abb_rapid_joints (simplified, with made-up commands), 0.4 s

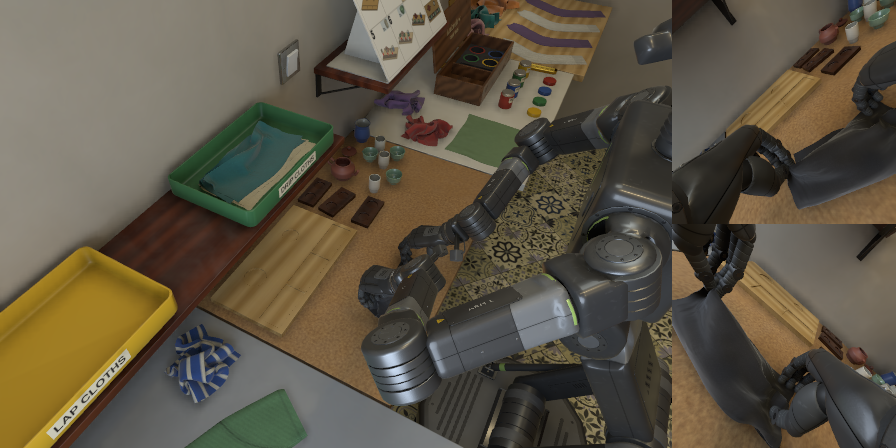R joints 41 30 -90 107 -1 -71 86, 379 -44 22, 8 4 -100, 99 13 8, 33, tips 15 23 124, 21 71 125, 4 71 125, -13 72 122, -28 73 109. L joints 69 45 -112 115 14 -57 92, 401 137 71, 3 -3 -100, -98 20 -3, 0, tips 13 -50 120, 24 -54 125, 4 -58 125, -13 -50 122, -28 -52 109. Torso joints 374. Base. Camera 142 795 1047, 35 -60 -72, -87 -50 0
T_ROB_R: MoveAbsJ [41.2,30.0,-90.1,106.9,-0.6,-70.8,85.5], v10, fine, tool0;
T_ROB_R: g_MoveTo 33.1;
T_ROB_R: Set_thumb [14.7,23.1,124.0];
T_ROB_R: Set_index [20.9,71.0,125.3];
T_ROB_R: Set_middle [3.7,71.4,124.9];
T_ROB_R: Set_ring [-12.9,71.5,122.0];
T_ROB_R: Set_little [-27.9,73.1,109.3];
T_ROB_L: MoveAbsJ [68.9,44.9,-112.2,115.4,13.8,-57.1,92.2], v10, fine, tool0;
T_ROB_L: g_MoveTo 0.0;
T_ROB_L: Set_thumb [12.9,-50.4,119.8];
T_ROB_L: Set_index [24.0,-54.0,125.0];
T_ROB_L: Set_middle [3.7,-57.7,125.5];
T_ROB_L: Set_ring [-12.8,-50.5,122.0];
T_ROB_L: Set_little [-27.9,-52.2,109.5];
Set_torso [374.2];
Set_base [0.0,0.0,0.0];

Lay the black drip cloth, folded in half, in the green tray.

T_ROB_R: MoveAbsJ [41.2,29.7,-91.3,105.1,-1.3,-69.4,86.8], v20, fine, tool0;
T_ROB_R: g_MoveTo 33.2;
T_ROB_R: Set_thumb [14.9,22.8,124.0];
T_ROB_R: Set_index [20.9,71.1,125.3];
T_ROB_R: Set_middle [3.7,71.5,124.8];
T_ROB_R: Set_ring [-12.9,71.6,122.0];
T_ROB_R: Set_little [-27.9,73.3,109.3];
T_ROB_L: MoveAbsJ [68.8,44.8,-112.2,115.2,13.7,-57.1,92.2], v10, fine, tool0;
T_ROB_L: Set_thumb [18.9,-72.4,106.7];
T_ROB_L: Set_index [19.6,-36.6,116.7];
T_ROB_L: Set_middle [4.6,-46.9,120.4];
T_ROB_L: Set_ring [-12.8,-51.3,122.0];
T_ROB_L: Set_little [-27.9,-52.1,109.5];
Set_base [0.0,-0.1,0.0];
